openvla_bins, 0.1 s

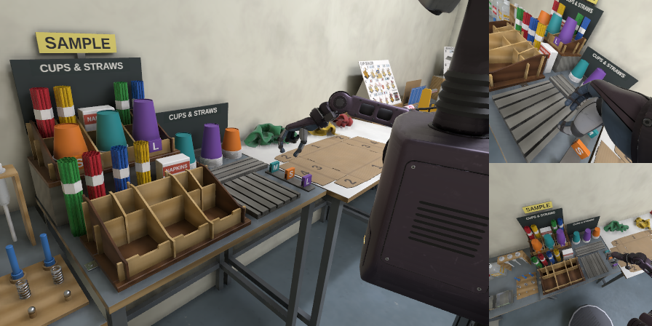R 136 -35 943, -26 94 21, -90 -32 31, 28, tips 13 19 104, 20 60 105, 5 60 106, -8 34 56, -18 33 50. Base. Camera 452, 5 -92 -39

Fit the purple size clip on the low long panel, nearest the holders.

138 132 136 121 139 132 89 128 128 128 128 128 128 128 128 128 128 128 128 128 128 128 128 128 128
